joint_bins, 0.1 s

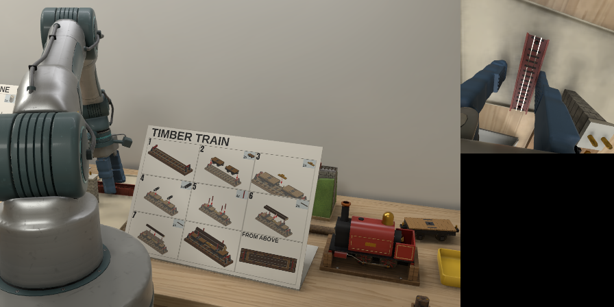R joints -43 66 66 -9 50 -63, 556 441 843, 6 -12 -99, -93 -37 -1, 54. Torso joints 260. Base. Camera -391 -608 1439, 78 53 -33, 56 -83 1

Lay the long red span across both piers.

128 128 128 128 128 128 39 128 128 128 128
